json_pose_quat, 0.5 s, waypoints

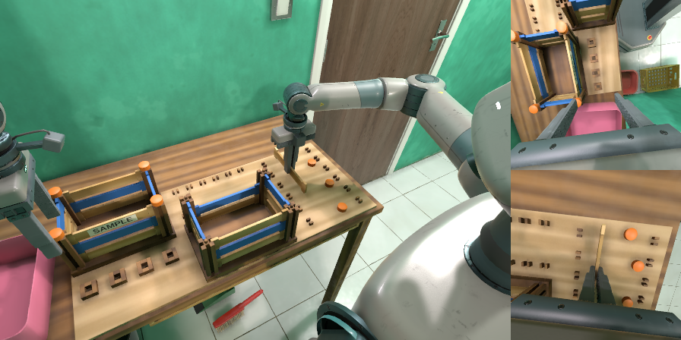R 609 -188 50, 0 0 -100, -13 -99 0, 6. L 553 449 238, 0 0 -100, -100 9 0, 90. Camera 61 303 713, 62 -40 -68, -54 -84 1
{"right": {"position": [0.609, -0.188, 0.050], "rotation": [0.000, 0.998, -0.064, -0.001], "gripper": 0.006}, "left": {"position": [0.553, 0.449, 0.238], "rotation": [0.001, 0.675, -0.738, -0.001], "gripper": 0.090}}

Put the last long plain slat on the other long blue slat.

{"right": {"position": [0.589, -0.090, 0.195], "rotation": [0.002, 0.936, -0.352, 0.001], "gripper": 0.000}}
